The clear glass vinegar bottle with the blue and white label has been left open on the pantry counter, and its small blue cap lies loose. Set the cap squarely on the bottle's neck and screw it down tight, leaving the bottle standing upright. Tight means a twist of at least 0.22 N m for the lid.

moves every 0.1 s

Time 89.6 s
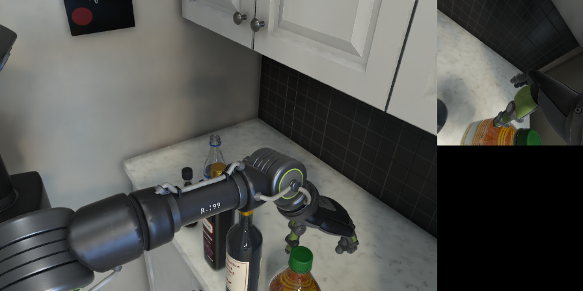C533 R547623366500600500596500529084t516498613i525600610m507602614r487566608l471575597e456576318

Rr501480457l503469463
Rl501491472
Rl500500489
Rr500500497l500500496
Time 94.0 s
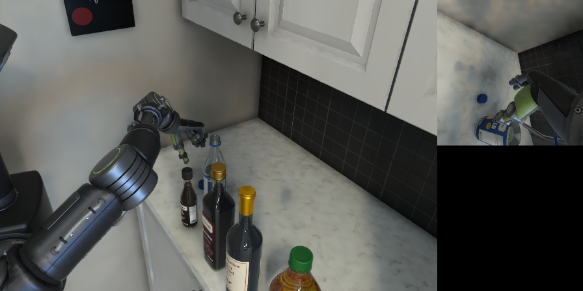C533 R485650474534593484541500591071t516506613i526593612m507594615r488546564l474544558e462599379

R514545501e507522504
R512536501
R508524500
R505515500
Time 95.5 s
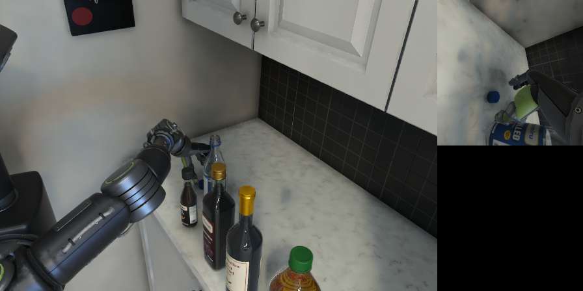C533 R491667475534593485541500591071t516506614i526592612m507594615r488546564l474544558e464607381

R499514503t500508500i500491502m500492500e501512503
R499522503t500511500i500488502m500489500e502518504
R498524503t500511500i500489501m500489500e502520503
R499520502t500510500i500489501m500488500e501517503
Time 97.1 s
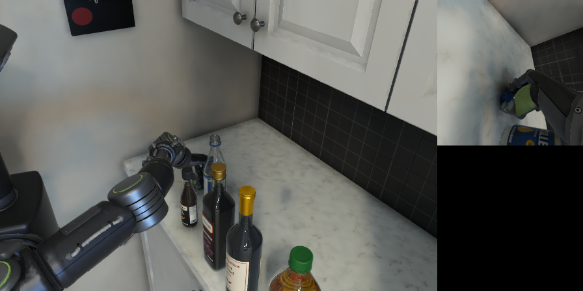C533 R490678476534593485541500591026t516527613i526567613m507570615r488546559l475544554e465616383

R493478502502497500500r500500498l500500499
R489465502503494500500t501506499i499499500r500500498
R487453500504492500500t501505499i499500500m500497499r500501499l500501500
R487445498505489500500e510476480
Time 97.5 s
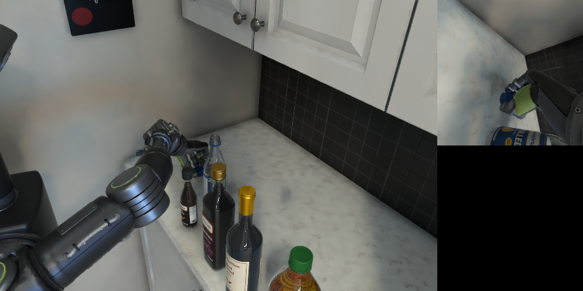C533 R486664477535593492533496594026t516526614i525567613m507569615r488547558l475544553e466609380

R490441494506488501500t500506498i500499500e512478475
R494439490506486501500t500507498m500496499e514481471
R498439486507486501500t500508498i500498500r500500499l500500499e513481469
R501440483507485500500e514487467
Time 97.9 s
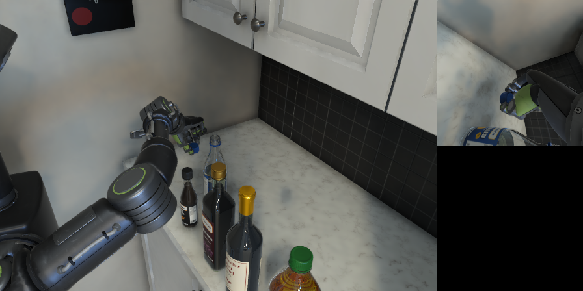C533 R484640473534594507515487598026t516527613i525567613m507570615r488547557l475545553e471601369

R505442480507485500500
R509444477506486501500
R516449473506487501500
R522457468506487501500e513507467
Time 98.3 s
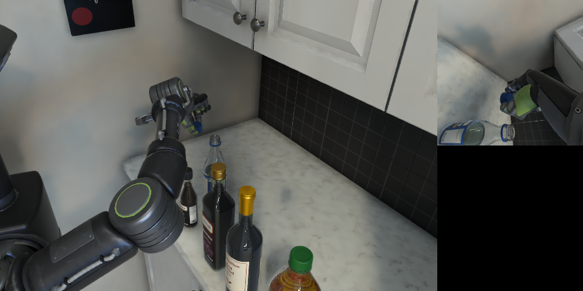C533 R488619465532592521496479598026t516527613i525567613m507570615r488547557l474545552e476598356

R526473468505489500500e513513468
R528492472504492500500e512517474
R523506481502495500500e509516482
R516511489501497501500t501505499i500499500
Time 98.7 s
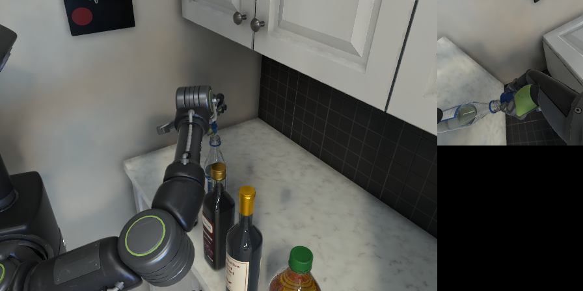C533 R498616455529591529486474595026t516527613i525567613m507570615r488547557l474545552e480603345

R508508495l500500501
R502504498500499500500r500500501
hold
hold
hold
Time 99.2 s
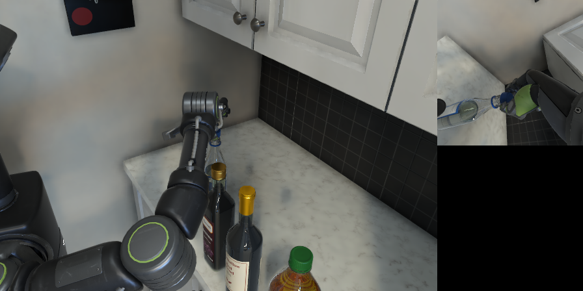C533 R500618454528591530485473595026t517527613i526568614m507569615r488547558l474545553e481605344

hold
hold
hold
R499500501
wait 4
R499501500
R499504499
R500506499
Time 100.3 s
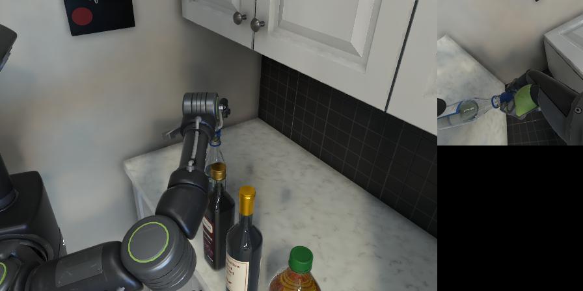C533 R500619454528591530485473595026t517527613i526568614m507569615r488547558l474545553e481606344

R499505500
R499504502498500500500
R498503503496500499500
R498502505491500498500
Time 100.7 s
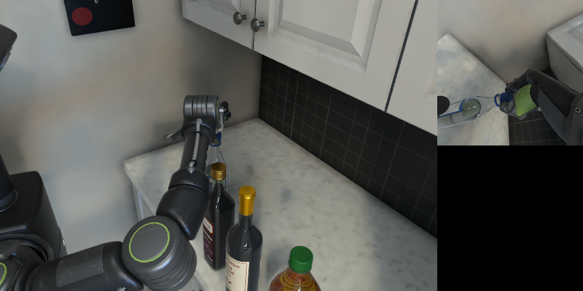C533 R500621454528592528485476596026t517527613i526568614m507569615r488547558l474545553e481606344

R498502505486500497500
R497503505484500497500
R497503504485500498500
R498504502489500498500
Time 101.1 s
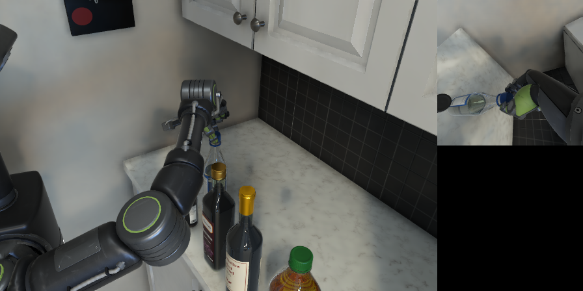C533 R500622455531595510484495599026t517527613i526568614m507569615r488547558l474545553e478601354

R499504501
R499503500
hold
hold
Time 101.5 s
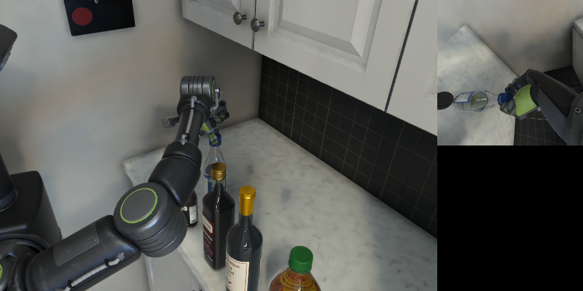C533 R500623455532594505484500599026t516527613i526568613m507569615r488547558l474545553e477600356

Rt500505499
Rt500506499i500498500
R499501500500501500500t501507499m499495499r500500499
R499501500500505500500l500500499
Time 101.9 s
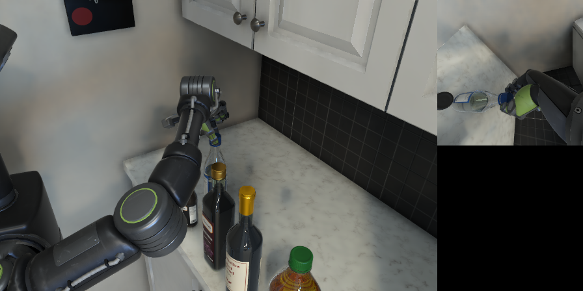C533 R500623455532594505485500599025t516527613i526567613m507569615r488547558l474545553e477600356

R498500501500509500500
R498500501500514500500e497495502
R499500501500518500500
R499501501500521500500
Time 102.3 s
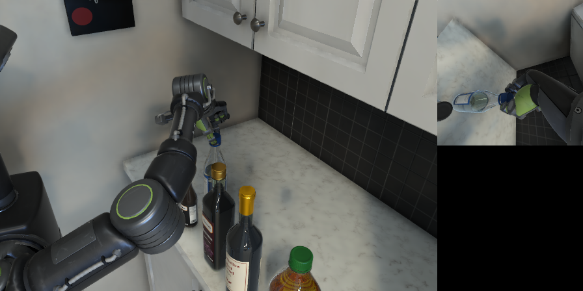C533 R500623455532595500501500600025t516527613i526567613m506569615r488547557l474545552e476598356

R499501502500522500500
R499500502500521500500
R499500502500521500500
R499500501500521500500e491493512
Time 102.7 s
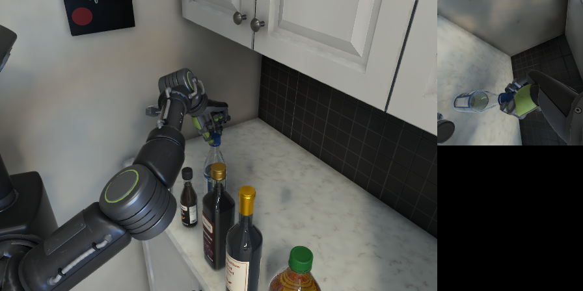C533 R500623456531595491530500596025t516527613i526567613m506569615r488547557l474545552e472593359

R500500501500521499500
R500501501500521500500
R499500501500521500500
R499500501500521500500
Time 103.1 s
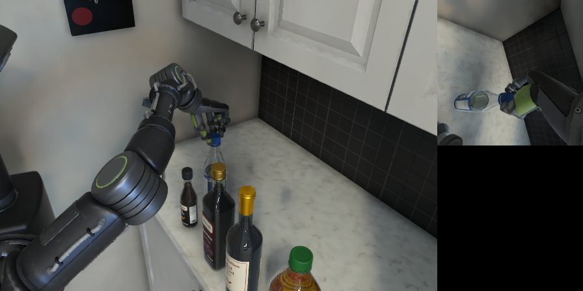C533 R500623456527595482555500583025t516527613i526567613m506570615r488547557l474545552e468591365

R499500501499521499500
R500501501499521500500
R500500501500520500500
R500500501500516500500
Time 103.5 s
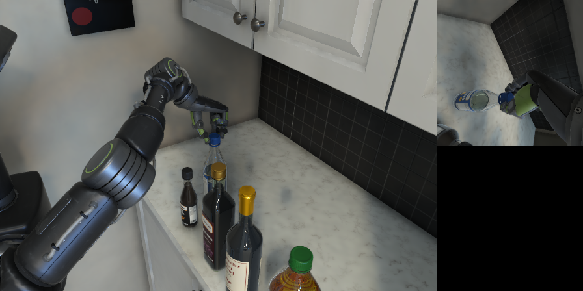C533 R500623456521595475576500565025t516527613i526567613m506569615r488547557l474545552e462590373

R499500500500512499500
R499500500
R499500500500502500500
hold
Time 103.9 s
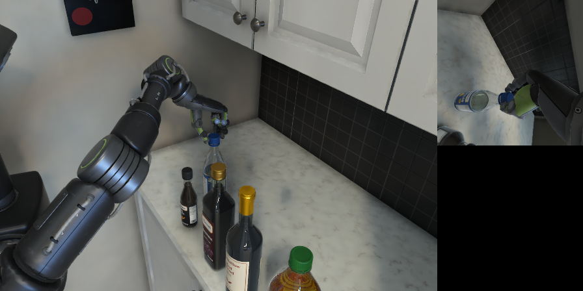C533 R500623456518594473583500556025t516527613i526567613m506569615r488547557l474545552e459591376

hold
Rt501506499m500495498r500500499
R499500500500501499500t500503499i500499500m500497499
R499500500500502499500t500500499i500501500m500501500r500500501
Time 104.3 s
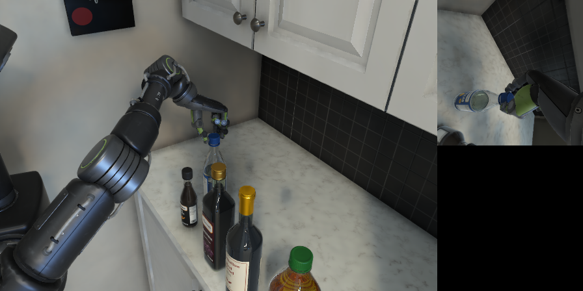C533 R500623456518594473583500556025t516527613i526567613m506569615r488547556l474545552e459591376

R499500500500501500500t500499500r500500501
R499500500500498501500t500498500i500502500m500502500e505502498
R499500499501494502500t500498500i500503500m500502500e509501493
R500500499502491502500t501497500i500505500m500504500
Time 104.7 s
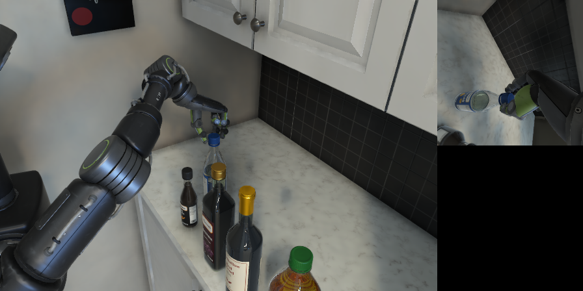C533 R500624456518595473582501558029t516525613i526567613m506572615r488547557l474545552e460591376

R500499498502487504500t501494500i500514500m500508500r500500502l500499502
R499499498502484505500t500496500i500516500l500498502
R499499498503482505500t500499500l500499504
R500499499503482505500i500505500r500500502
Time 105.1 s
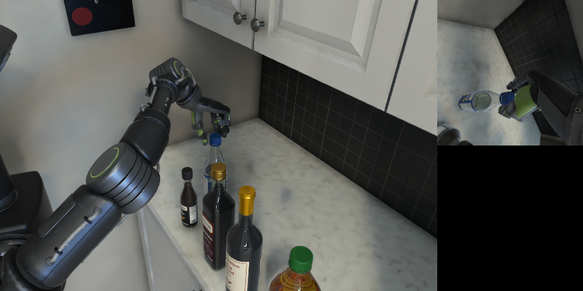C533 R500624456517596480568503573043t516520613i525579614m506579615r488547559l474543554e465591369

R500499499503482506500i500501500r500499504l500501503
R500500499503482506500i500499500
R499500499503481506500e515512488
R500499499503481506500r500500501l500500501
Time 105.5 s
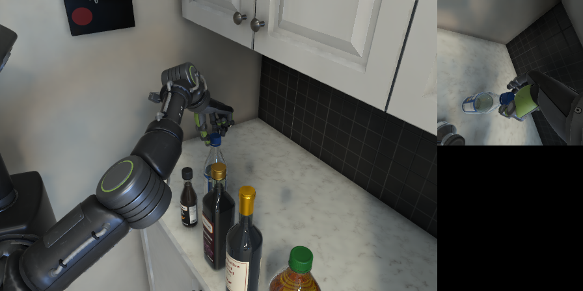C533 R500624456514598488548504588042t516521613i525579614m506580615r488546563l474544557e471594363

R500499499503482506500
R500500499503482506500
R499500500503482505500
R500500500503482505500
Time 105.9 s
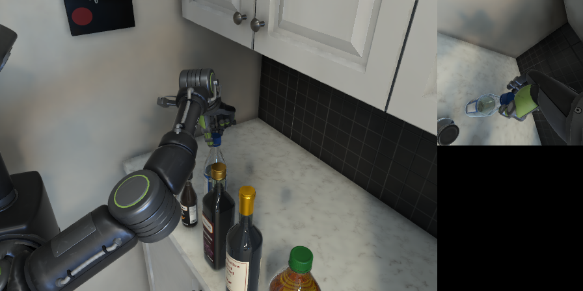C533 R500624456508599494524504597042t516521613i525579614m506580615r488546563l474544558e474599361

R500500500503482506500
R500500499502482506500
R499500500502484505500
R499499500502488503500
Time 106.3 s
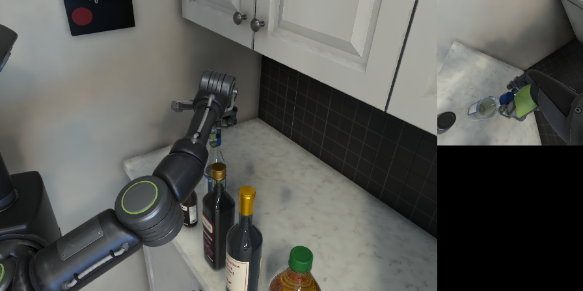C533 R500624456502600499501501600042t516521613i525579614m506580615r488546563l474544558e475603363

R498499500501493502500
hold
hold
R499500500
hold
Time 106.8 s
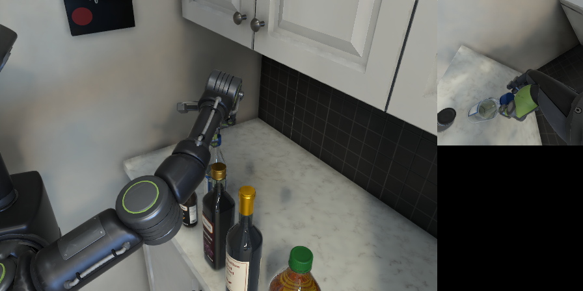C533 R500624456500600500495500600042t516521613i525579614m506580615r488546563l474544558e475603365

R500500499500499500500t500505500i500497500m501494499
R501499499t500510500i500491500
R501499498500498500500t500507500i500491500m500494500
R500499499500498500500t500501500i500497500m500496500
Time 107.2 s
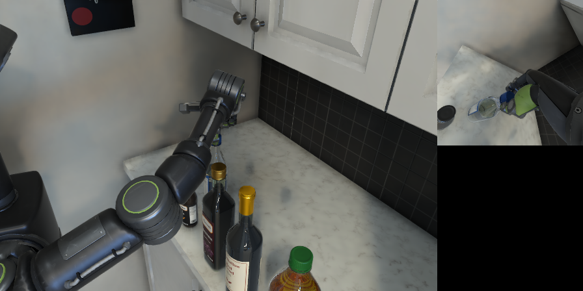C533 R501624455500600500493500600028t516528613i525571614m507573614r488546563l474544558e475604365

R500500499t500497500i500497500m500495500
R500500500500501499500t500502499i500499500m500499500
R500500500500507499500t500508498i500497499m500499499r500500499l500500499
R499500500500514500500t500506499i500499500r500500497l500500498e505500490
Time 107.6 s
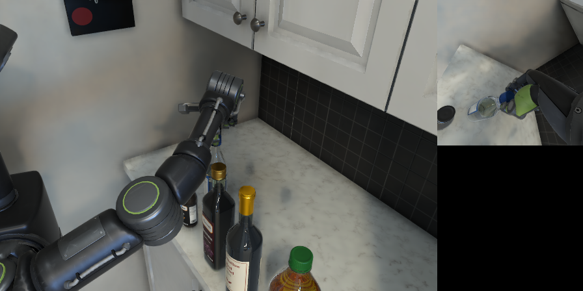C533 R501624455500600500498500600026t516528613i525570614m507571614r488546563l474544557e475603364

R498500500500527500500
R499500500500543500500i500498500l500500498
R498500500500555500500i500497500m500499500r500500498l500500498e492473489
R498500500500560500500t501505499m500498500
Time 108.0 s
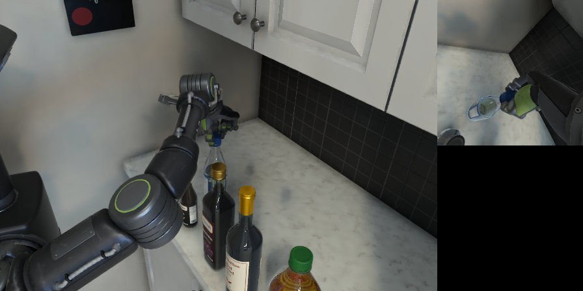C533 R501624455500600500553500585026t516529613i526570614m507572614r488546560l474544555e475598358

R498500501500561500500t501506499i499496500r500500498l501500498e477476521
R499500501500562500500t502506499m500497500r500500498
R499499501500556500500
R499499500500544499500t502507499r500501499l500501499
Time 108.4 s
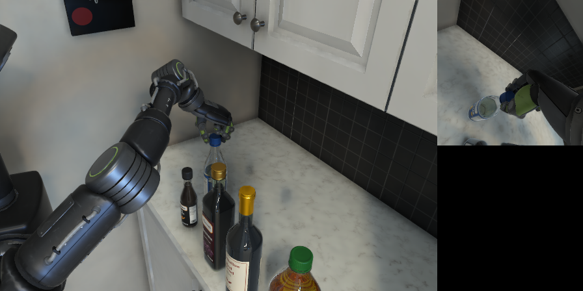C533 R501624455500600500597500523026t516528613i525569614m507570614r488546558l475544553e465590369

R498499500500528499500r500501499
R498499499500514500500
hold
hold
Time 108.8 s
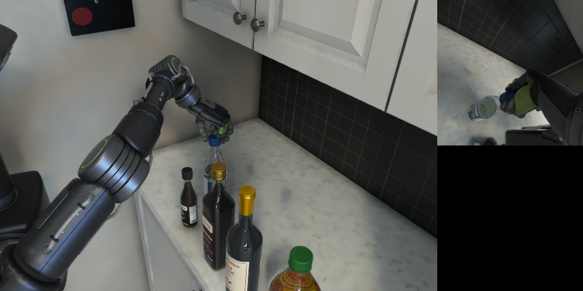C533 R501624455500600500600500505025t516528614i525569614m507570614r488547557l475545553e459591377

hold
R499500500500500500500t501506499i500498500m500499500e503504501
R499500500500501500500t500502500i500499500e503506502
Rt500499500i500501500m500501500
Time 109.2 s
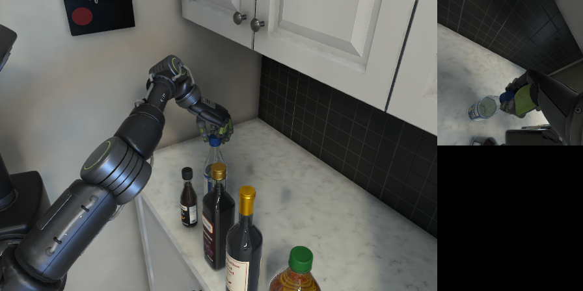C533 R501624455500600500600500504026t516528614i525570614m507571614r488547557l475545553e460592377

R499500500500498500500t500498500i500501500m500501500
R499499500500492500500t500498500i500502500m500502500
R499499500500484500500t500498500i500503500m500503500
R499499499501472500500t500495500i500509500m500506500r500500501l500500501
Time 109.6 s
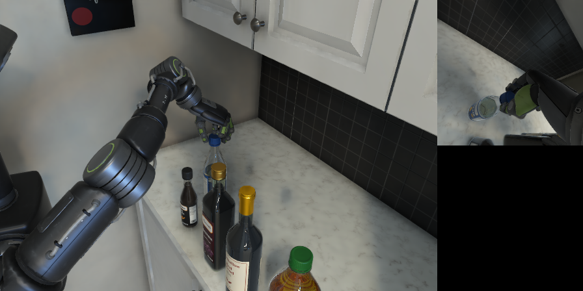C533 R501624456500600499598500518031t516525614i525570614m507574614r488547557l475545553e462592374

R499499499501461500500t500494500i500512500m500506500r500499502e527500464
R499499499501453500500t500496500i500512500r500498503
R500499499500452500500i500505500r500498503l500500501
R499500500500452500500l500500501e520519479
